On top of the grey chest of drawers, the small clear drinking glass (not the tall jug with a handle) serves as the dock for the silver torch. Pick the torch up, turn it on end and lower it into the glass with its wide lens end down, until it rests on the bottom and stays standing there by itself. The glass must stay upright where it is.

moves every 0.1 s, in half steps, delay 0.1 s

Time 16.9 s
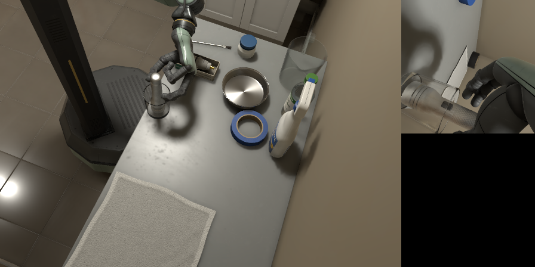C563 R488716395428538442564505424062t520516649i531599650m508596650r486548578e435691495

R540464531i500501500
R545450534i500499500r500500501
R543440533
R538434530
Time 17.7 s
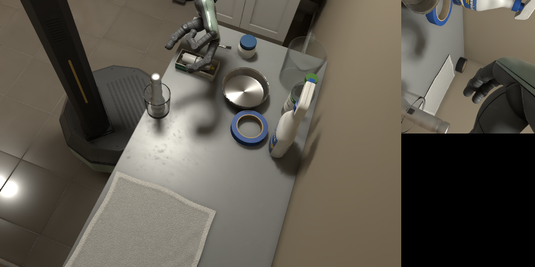C563 R503694407428539442564505424070t520511649i531601650m508601650r487548580e446691490

R503488502
hold
hold
hold
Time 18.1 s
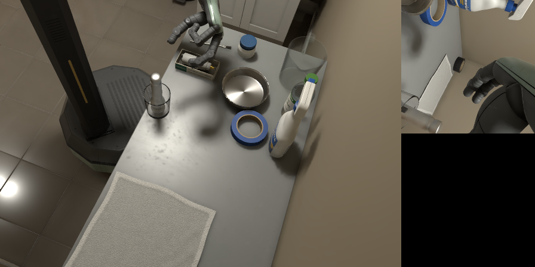C563 R503692408428538442564506423070t520511649i531601650m508601650r487548580e447691490

hold
hold
hold
hold
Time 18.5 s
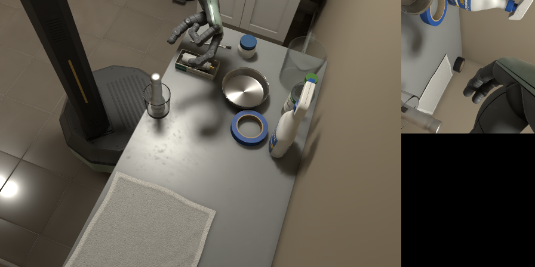C563 R503692408428538442564505423070t520511649i531601650m508601650r487548580e447691490

hold
hold
hold
hold
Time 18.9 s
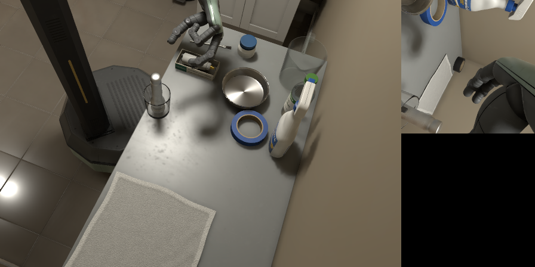C563 R503692408428538442564505423070t520511649i531601650m508601650r487548580e447691490

done
